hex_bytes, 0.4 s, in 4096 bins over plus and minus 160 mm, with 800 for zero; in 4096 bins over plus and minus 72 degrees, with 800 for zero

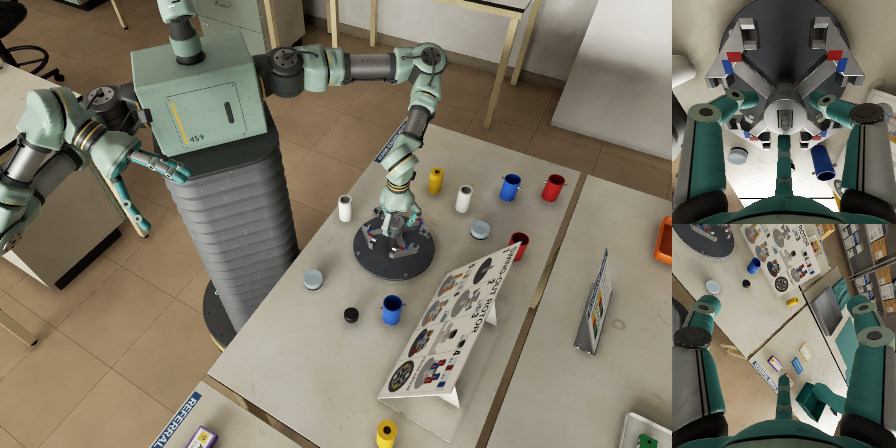R -350 637 611, 73 63 -26, -9 -29 -95, 142, tips 0 -82 147, 71 41 147, -71 41 147. L 125 1040 844, 0 100 0, 100 0 -3, 66, tips 0 41 147, 35 -20 147, -35 -20 147. Base. Camera 1159, -3 78 63, 100 4 0

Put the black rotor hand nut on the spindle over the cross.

8037F97FC80080080000080080080080080080080080080068A73F4C78017FF6BEA4E8007BA7F37BA82C7F08498297F7800800800
